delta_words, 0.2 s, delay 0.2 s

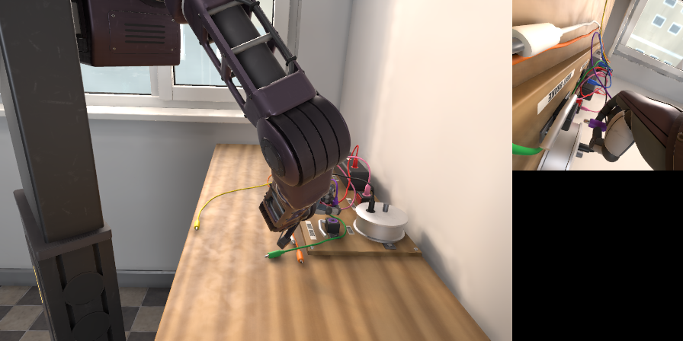R 202 345 688, 93 32 18, -12 -20 97, 0, tips 12 30 90, 15 47 91, 5 37 53, -8 35 47, -18 35 43. Base. Camera 420, 1 36 93, 100 -3 0

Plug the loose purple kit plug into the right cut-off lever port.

R right 2 down 14 ccw 1 tipleft 2 close 1t507526480i507474478m500500500r500500501l500500500
